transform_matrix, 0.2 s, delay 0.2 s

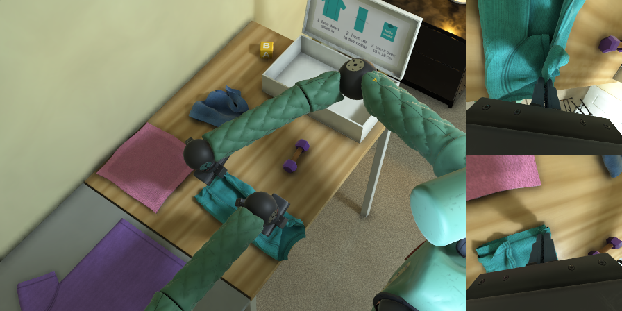R 798 -62 34, 1 -39 -92, 3 -92 39, 3. L 550 -40 51, 2 -43 -90, 3 -90 43, 4. Base. Camera 0 697 1670, 41 -41 -81, -75 -66 -4
right matrix: 0.999 0.030 0.013 0.798 0.033 -0.919 -0.394 -0.062 0.000 0.394 -0.919 0.034; gripper: 0.003
left matrix: 0.999 0.030 0.016 0.550 0.034 -0.902 -0.431 -0.040 0.001 0.431 -0.902 0.051; gripper: 0.004
base: 0.000 0.000 0.000

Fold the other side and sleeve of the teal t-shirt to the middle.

right matrix: 0.999 0.028 0.017 0.798 0.032 -0.912 -0.409 -0.061 0.004 0.410 -0.912 0.028; gripper: 0.002
left matrix: 0.999 0.029 0.016 0.550 0.033 -0.881 -0.472 -0.033 0.000 0.472 -0.882 0.038; gripper: 0.001
